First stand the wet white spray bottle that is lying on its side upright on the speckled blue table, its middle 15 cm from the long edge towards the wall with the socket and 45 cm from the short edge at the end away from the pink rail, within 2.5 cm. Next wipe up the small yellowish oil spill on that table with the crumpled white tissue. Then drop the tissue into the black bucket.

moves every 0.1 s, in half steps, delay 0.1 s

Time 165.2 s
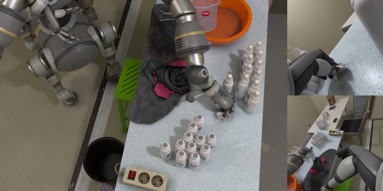C564 R425722420580555525496546411080t513490603i518589604m503590605r489590602l476588586e351721373 L547806373519597487420523556000t511460604i520458605m502459606r489462602l477460592e502739463

L498500484
L488500491
L482500499
L477500510
L477500515
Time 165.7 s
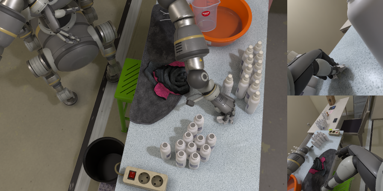C564 R425722420580555525496546411080t513490603i518589604m503590605r489590602l476588586e351721373 L547806369519597487420523556000t511460604i520458605m502459606r489462602l477460592e500740460

L481498517
L487500520
L498500517
L509500511
L517500502
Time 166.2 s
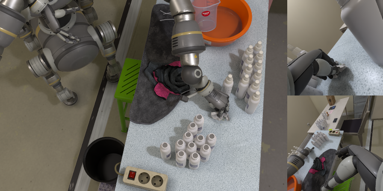C564 R425722420580555525496546411080t513490603i518589604m503590605r489590602l476588586e351721373 L543806374519597487420523556000t511460604i520458605m502459606r489462602l477460592e503737465

L522500496
L524500489
L522500483
L514500482
L505500481
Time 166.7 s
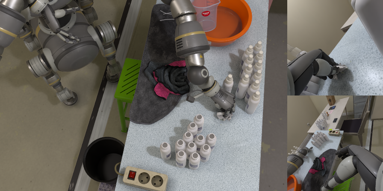C564 R425722420580555525496546411080t513490603i518589604m503590605r489590602l476588586e351721373 L548806372519597488420523556000t511460604i520458605m502459606r489462602l477460592e502739462

L496500485
L487500493
L480500503
L479500509
L485500507
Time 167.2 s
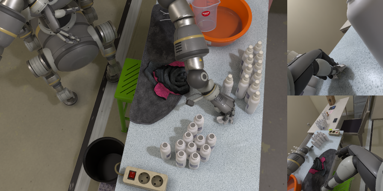C564 R425722420580555525496546411080t513490603i518589604m503590605r489590602l476588586e351721373 L546806370519597487420523556000t511460604i520458605m502459606r489462602l477460592e501739460

L494500502
hold
hold
L493500508
L486500518
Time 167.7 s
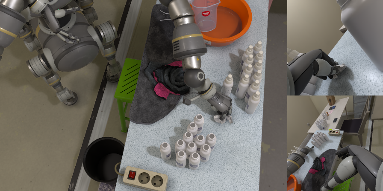C564 R425722420580555525496546411080t513490603i518589604m503590605r489590602l476588586e351721373 L544806370519597487420523556000t511460604i520458605m502459606r489462602l477460592e501738461

L490500520
L499500516
L510500510
L518500504
L522500493
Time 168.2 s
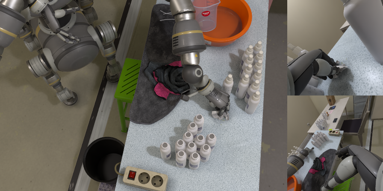C564 R425722420580555525496546411080t513490603i518589604m503590605r489590602l476588586e351721373 L543806374519597487420523556000t511460604i520458605m502459606r489462602l477460592e503737465

L523500487
L519500483
L514500482
L503500480
L495500486
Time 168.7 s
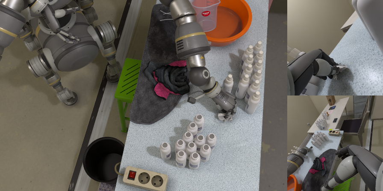C564 R425722420580555525496546411080t513490603i518589604m503590605r489590602l476588586e351721373 L549806371519597488420523556000t511460604i520458605m502459606r489462602l477460592e501739461

L485500494
L480500503
L477500510
L478500517
L483500521
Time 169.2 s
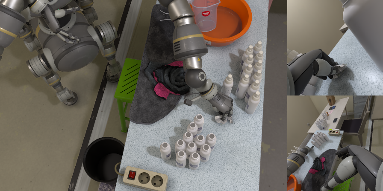C564 R425722420580555525496546411080t513490603i518589604m503590605r489590602l476588586e351721373 L545806370519597487420523556000t511460604i520458605m502459606r489462602l477460592e501738461

L492500519
L503500513
L512500509
L518500501
L524500492
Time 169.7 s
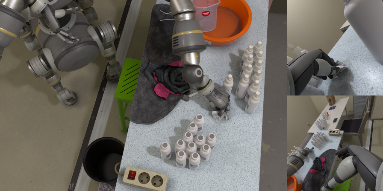C564 R425722420580555525496546411080t513490603i518589604m503590605r489590602l476588586e351721373 L544806374519597487420523556000t511460604i520458605m502459606r489462602l477460592e503737465

L523500485
L519500483
L511500481
L502500483
L491500489
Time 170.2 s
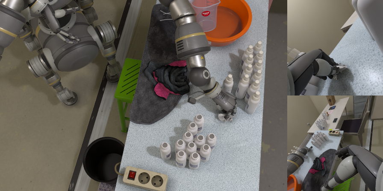C564 R425722420580555525496546411080t513490603i518589604m503590605r489590602l476588586e351721373 L549806371519597487420523556000t511460604i520458605m502459606r489462602l477460592e501739460

L484500495e502508503
L479500506e511510517
L477502513
L478500517
L485498519
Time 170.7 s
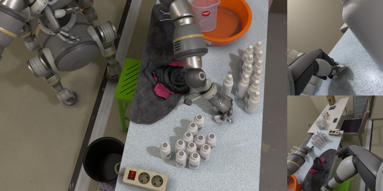C564 R425722420580555525496546411080t513490603i518589604m503590605r489590602l476588586e351721373 L545806370519597488420523556000t511460604i520458605m502459606r489462602l477460592e502740462

L495500519
L504500515
L515500506
L522500499
L523502490
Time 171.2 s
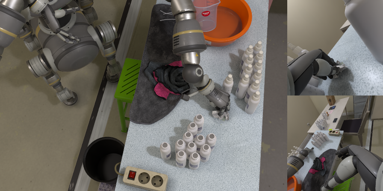C564 R425722420580555525496546411080t513490603i518589604m503590605r489590602l476588586e351721373 L543806374519597487420523556000t511460604i520458605m502459606r489462602l477460592e504739466

L522500483
L518500481
L509500483
L499500486
L491500489
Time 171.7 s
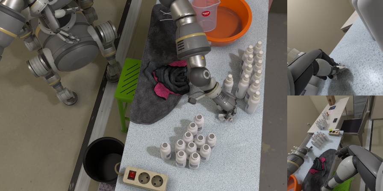C564 R425722420580555525496546411080t513490603i518589604m503590605r489590602l476588586e351721373 L549806371519597488420523556000t511460604i520458605m502459606r489462602l477460592e501741461

L482500496
L476500505
L477498513
L479500519
L487502520
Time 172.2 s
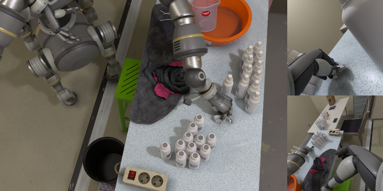C564 R425722420580555525496546411080t513490603i518589604m503590605r489590602l476588586e351721373 L544806371519597487420523556000t511460604i520458605m502459606r489462602l477460592e502740462

L496500518
L499500511
hold
hold
hold
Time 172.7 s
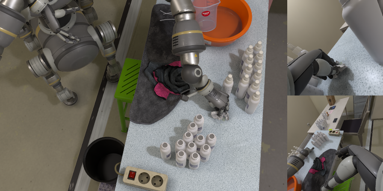C564 R425722420580555525496546411080t513490603i518589604m503590605r489590602l476588586e351721373 L542806374519597487420523556000t511460604i520458605m502459606r489462602l477460592e503739466

L508500501
L517500502
L523500497
L525500490
L519500483
